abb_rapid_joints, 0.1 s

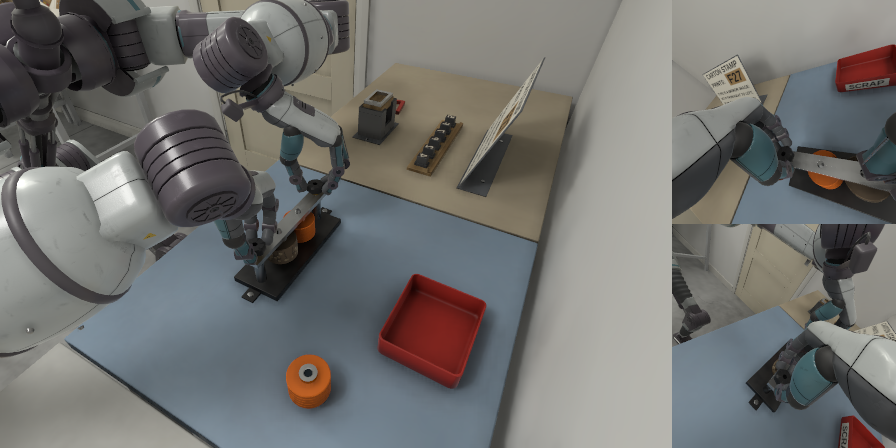R joints 116 42 -64 97 114 -86 -51, 704 -94 949, 0 2 -100, -30 95 2, 23, tips 21 37 153, 35 81 155, 8 81 154. L joints 128 36 -80 119 62 -114 110, 703 89 948, 0 -1 -100, -80 -60 1, 24, tips 20 -35 153, 34 -79 154, 9 -79 154. Torso joints 271. Base. Camera 1019 -400 1373, -36 65 -67, 87 49 0
T_ROB_R: MoveAbsJ [115.8,42.2,-63.6,97.3,114.3,-86.1,-51.1], vmax, fine, tool0;
T_ROB_R: g_MoveTo 23.3;
T_ROB_R: Set_thumb [20.5,36.8,152.5];
T_ROB_R: Set_index [34.5,80.6,154.9];
T_ROB_R: Set_middle [8.4,80.5,154.4];
T_ROB_L: MoveAbsJ [128.4,36.4,-79.8,118.7,61.8,-114.4,109.6], vmax, fine, tool0;
T_ROB_L: g_MoveTo 23.7;
T_ROB_L: Set_thumb [19.9,-34.6,153.3];
T_ROB_L: Set_index [33.7,-79.0,154.5];
T_ROB_L: Set_middle [9.2,-78.5,154.1];
Set_torso [270.8];
Set_base [0.0,0.0,0.0];

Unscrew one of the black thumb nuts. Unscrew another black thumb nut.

T_ROB_R: MoveAbsJ [116.5,41.4,-63.7,96.2,115.0,-88.3,-53.2], vmax, fine, tool0;
T_ROB_R: g_MoveTo 24.2;
T_ROB_R: Set_thumb [20.5,36.4,152.5];
T_ROB_R: Set_index [34.4,81.2,154.7];
T_ROB_R: Set_middle [8.4,80.2,153.1];
T_ROB_L: MoveAbsJ [131.8,35.6,-83.5,117.6,64.5,-114.5,113.2], vmax, fine, tool0;
T_ROB_L: g_MoveTo 24.2;
T_ROB_L: Set_thumb [21.6,-35.4,153.1];
T_ROB_L: Set_index [33.6,-80.1,154.2];
T_ROB_L: Set_middle [9.1,-79.2,153.8];
Set_torso [269.3];
Set_base [0.1,0.0,0.0];
